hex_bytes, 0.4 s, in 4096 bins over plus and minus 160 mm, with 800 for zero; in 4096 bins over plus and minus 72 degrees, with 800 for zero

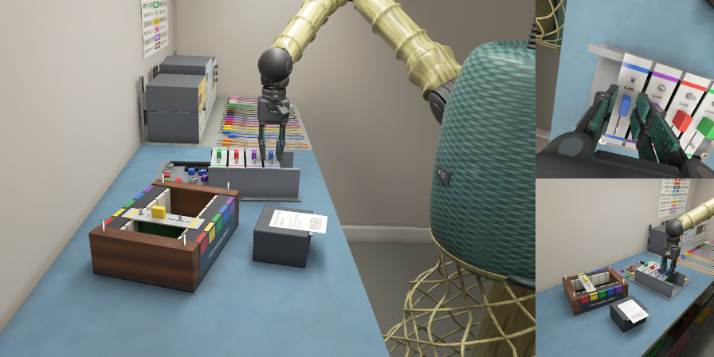R 27 399 1169, 0 100 0, -100 0 -6, 30. Base. Camera 511, 2 38 93, 100 -4 0

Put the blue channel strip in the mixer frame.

7F77F980E800800800FF0800800800
